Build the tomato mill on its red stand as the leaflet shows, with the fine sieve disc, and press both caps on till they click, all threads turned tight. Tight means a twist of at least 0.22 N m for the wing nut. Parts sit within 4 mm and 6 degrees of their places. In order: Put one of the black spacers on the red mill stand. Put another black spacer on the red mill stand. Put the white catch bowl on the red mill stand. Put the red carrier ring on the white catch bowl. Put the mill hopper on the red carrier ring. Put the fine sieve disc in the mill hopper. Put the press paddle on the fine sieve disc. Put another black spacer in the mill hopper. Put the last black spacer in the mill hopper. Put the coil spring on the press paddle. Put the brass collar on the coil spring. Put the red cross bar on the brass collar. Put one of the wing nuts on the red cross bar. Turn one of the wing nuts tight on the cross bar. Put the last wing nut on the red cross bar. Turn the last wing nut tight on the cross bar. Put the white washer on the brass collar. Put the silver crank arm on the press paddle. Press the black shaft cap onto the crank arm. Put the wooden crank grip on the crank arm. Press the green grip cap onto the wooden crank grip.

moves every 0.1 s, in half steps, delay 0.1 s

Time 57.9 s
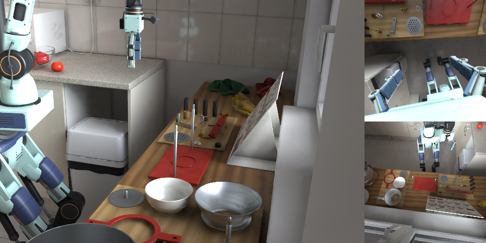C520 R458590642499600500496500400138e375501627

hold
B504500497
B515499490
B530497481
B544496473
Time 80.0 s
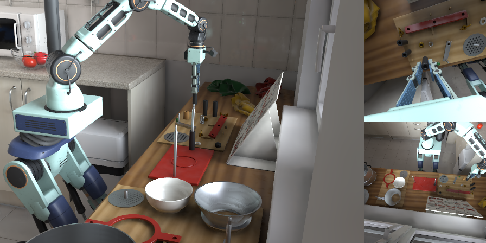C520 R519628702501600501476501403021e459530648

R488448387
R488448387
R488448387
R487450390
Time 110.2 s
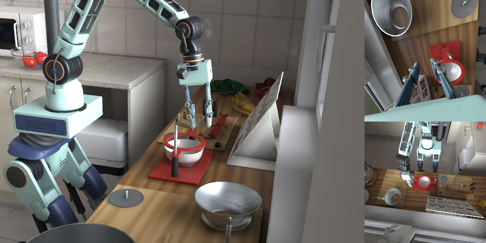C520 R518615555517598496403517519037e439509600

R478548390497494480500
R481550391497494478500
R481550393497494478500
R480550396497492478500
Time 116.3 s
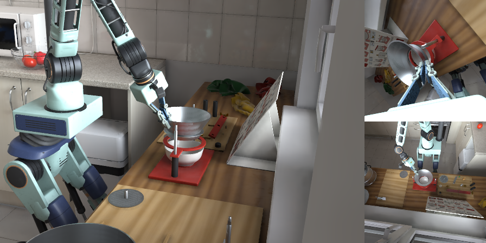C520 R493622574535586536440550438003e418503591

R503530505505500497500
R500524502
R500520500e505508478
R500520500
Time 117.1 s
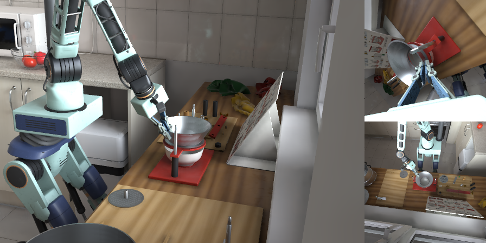C520 R493633575536585538441552439003e422507583

hold
R500500500
R500502500
R500504500
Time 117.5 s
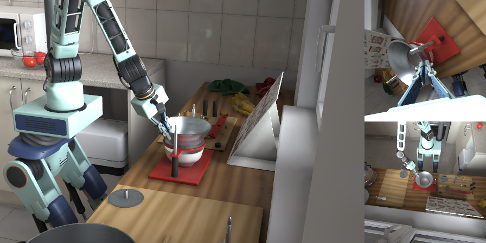C520 R493633575536585538441553439003e422507583

R500498500
hold
hold
hold
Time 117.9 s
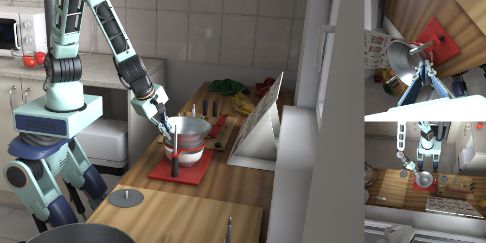C520 R493633575536585538441553439003e422507583

hold
hold
R500500500500500500523
hold
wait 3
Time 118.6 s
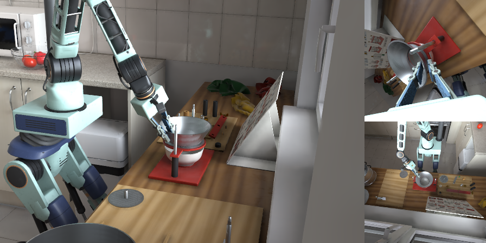C520 R493633575536585538441552439024e422507583

hold
R497494497
R489476488
R482460478
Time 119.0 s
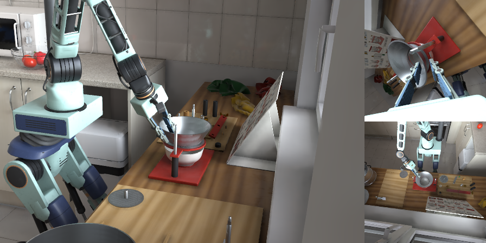C520 R493632575536585538441553439029e422507583

R475456467495496505500
R472466454490490511500
R462496429481484515500
R450528409476480520500
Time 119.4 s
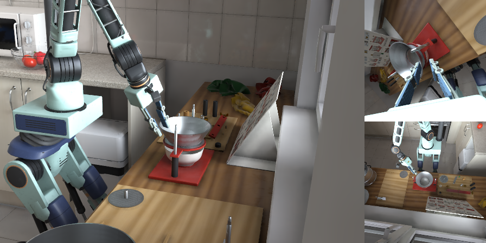C520 R487624566530589535441546433029e418504588

R447550404474480521500
R447560404472480519500
R447564406469480518500
R450564407469480518500
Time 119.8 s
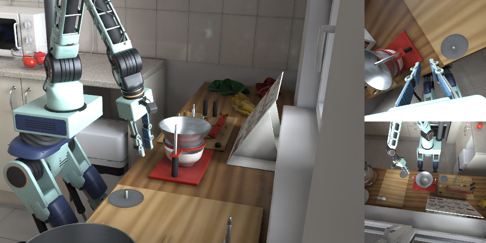C520 R475634545512597520448523418029e422508581

R456558416473482515500
R462548429476484512500
R477538456483490506500
R491528482490496502500
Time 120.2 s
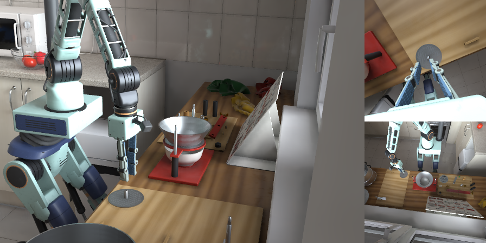C520 R466646528501600503458503410029e428513575

R494518493
R498508499
hold
R502502500
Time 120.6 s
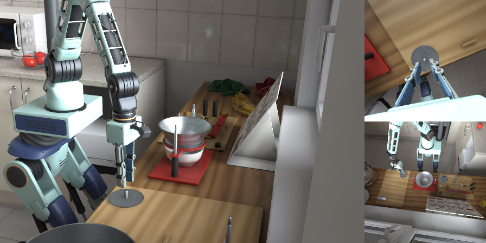C520 R465649527500600501458501409029e429514573

hold
R500500500
R500504500500498500503
R500520502
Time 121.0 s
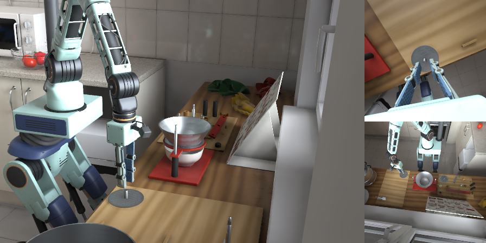C520 R465650526500600500458501409029e430514573

R499536502
R499538502499500502500
R500532500
R500524502
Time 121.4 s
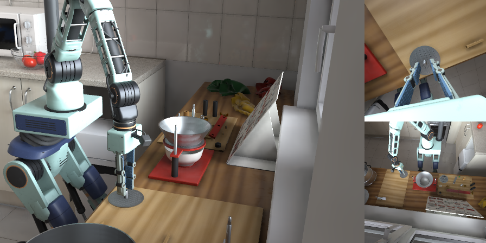C520 R465656527499600500459500409032e432517570

R498518500
R498510500
R500506500
hold
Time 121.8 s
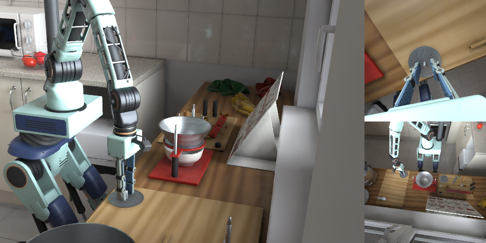C520 R465660527499600500459500409032e434519568

hold
R500498500500500500476
hold
hold
